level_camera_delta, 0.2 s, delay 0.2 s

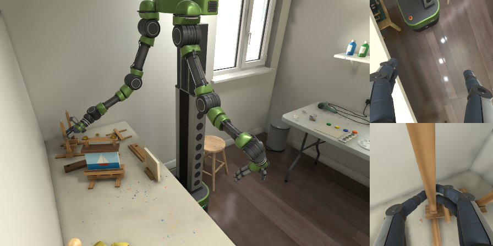R -775 793 1275, -83 53 -15, -19 -2 98, 11, tips 0 -14 145, 12 13 146, -12 14 146. L 339 783 878, -16 95 26, 98 13 12, 126, tips 0 75 145, 12 -74 147, -12 -74 147. Base. Camera 955, 1 47 88, 100 -1 0

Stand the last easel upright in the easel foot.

R500505500500500500489t500514495i500487495m500487495 L500500500 B500500500
